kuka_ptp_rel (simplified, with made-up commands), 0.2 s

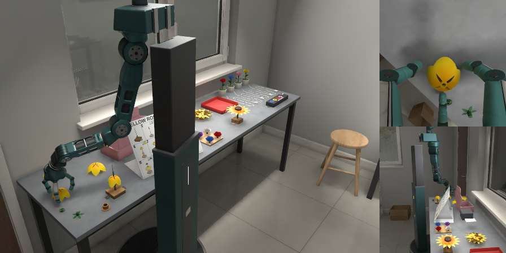R joints -50 9 70 -31 -49 -128, 368 270 26, 0 0 -100, -98 -20 0, 93, tips 0 -55 152, 47 27 152, -48 27 153. Torso joints 790. Base. Camera -724 1050 996, 41 -79 -46, -89 -46 0

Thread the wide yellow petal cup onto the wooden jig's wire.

PTP_REL {A1 0.00, A2 0.04, A3 -0.18, A4 -0.06, A5 0.12, A6 0.09}
GRIP(92.5)
SET_thumb({thumb_x 0.0, thumb_y 1.6, thumb_z 0.0})
SET_index({index_x -1.1, index_y -0.6, index_z 0.0})
SET_middle({middle_x 1.1, middle_y -0.6, middle_z 0.0})
